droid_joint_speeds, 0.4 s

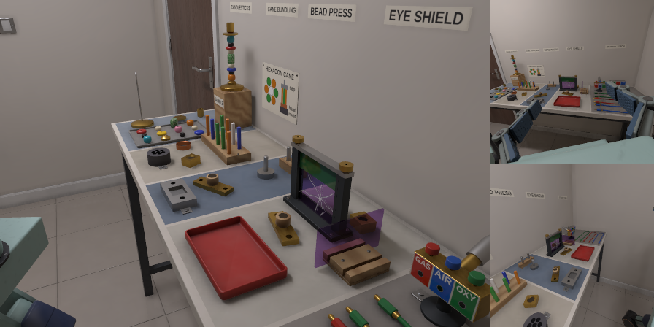R joints -30 -46 -97 105 38 87 62, 232 -292 292, 82 57 -7, 57 -79 22, 138. Torso joints 242. Base. Camera 575 -591 461, 1 91 -41, 100 -2 -1

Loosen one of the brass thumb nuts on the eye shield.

[-0.01, 0.00, 0.00, 0.00, 0.00, -0.01, 0.00, 0.00, 0.000, 0.025, 0.000, 0.000]
